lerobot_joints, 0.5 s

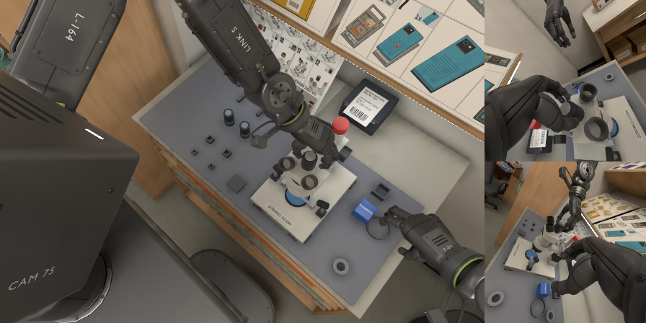R joints 113 83 -132 121 129 -33 -62, 407 -234 269, 9 24 -97, 36 90 26, 45, tips 12 11 104, 20 68 105, 5 68 105, -8 34 55, -18 33 50. L joints 125 9 -146 115 1 -5 119, 434 -24 257, 1 -1 -100, -38 93 -2, 37, tips 13 -14 104, 20 -64 106, 5 -64 105, -9 -35 51, -19 -34 46. Torso joints 847. Base. Camera 144 -141 883, 28 32 -91, 68 -73 -5
{"right_j1.pos": 112.8, "right_j2.pos": 83.4, "right_j3.pos": -132.4, "right_j4.pos": 121.0, "right_j5.pos": 128.6, "right_j6.pos": -32.9, "right_j7.pos": -61.5, "right_grip.pos": 55, "right_thumb_x.pos": 12.4, "right_thumb_y.pos": 10.8, "right_thumb_z.pos": 104.3, "right_index_x.pos": 20.0, "right_index_y.pos": 68.0, "right_index_z.pos": 105.2, "right_middle_x.pos": 5.3, "right_middle_y.pos": 68.1, "right_middle_z.pos": 105.0, "right_ring_x.pos": -8.1, "right_ring_y.pos": 34.1, "right_ring_z.pos": 55.2, "right_little_x.pos": -17.9, "right_little_y.pos": 32.8, "right_little_z.pos": 50.2, "left_j1.pos": 124.9, "left_j2.pos": 9.1, "left_j3.pos": -146.1, "left_j4.pos": 115.4, "left_j5.pos": 0.9, "left_j6.pos": -5.4, "left_j7.pos": 119.2, "left_grip.pos": 46, "left_thumb_x.pos": 13.2, "left_thumb_y.pos": -14.3, "left_thumb_z.pos": 104.3, "left_index_x.pos": 20.0, "left_index_y.pos": -64.3, "left_index_z.pos": 105.6, "left_middle_x.pos": 5.1, "left_middle_y.pos": -64.1, "left_middle_z.pos": 105.1, "left_ring_x.pos": -8.7, "left_ring_y.pos": -34.9, "left_ring_z.pos": 50.9, "left_little_x.pos": -18.5, "left_little_y.pos": -33.6, "left_little_z.pos": 46.1, "t1.pos": 846.8, "forward.pos": 0.0, "left.pos": 0.0, "turn_left.pos": 0.0}

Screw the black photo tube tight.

{"right_j1.pos": 112.8, "right_j2.pos": 83.3, "right_j3.pos": -132.4, "right_j4.pos": 121.0, "right_j5.pos": 128.6, "right_j6.pos": -32.9, "right_j7.pos": -61.5, "right_grip.pos": 55, "right_thumb_x.pos": 12.1, "right_thumb_y.pos": 10.2, "right_thumb_z.pos": 104.2, "right_index_x.pos": 20.0, "right_index_y.pos": 67.9, "right_index_z.pos": 105.2, "right_middle_x.pos": 5.3, "right_middle_y.pos": 68.0, "right_middle_z.pos": 105.0, "right_ring_x.pos": -8.1, "right_ring_y.pos": 34.2, "right_ring_z.pos": 54.4, "right_little_x.pos": -17.3, "right_little_y.pos": 32.9, "right_little_z.pos": 49.4, "left_j1.pos": 115.9, "left_j2.pos": 8.2, "left_j3.pos": -129.7, "left_j4.pos": 122.5, "left_j5.pos": 48.9, "left_j6.pos": -58.8, "left_j7.pos": 122.1, "left_grip.pos": 46, "left_thumb_x.pos": 12.9, "left_thumb_y.pos": -14.3, "left_thumb_z.pos": 104.3, "left_index_x.pos": 20.3, "left_index_y.pos": -64.7, "left_index_z.pos": 105.6, "left_middle_x.pos": 5.1, "left_middle_y.pos": -64.5, "left_middle_z.pos": 104.9, "left_ring_x.pos": -8.7, "left_ring_y.pos": -33.7, "left_ring_z.pos": 54.5, "left_little_x.pos": -17.9, "left_little_y.pos": -32.5, "left_little_z.pos": 49.8, "t1.pos": 846.5, "forward.pos": 0.0, "left.pos": 0.0, "turn_left.pos": 0.0}
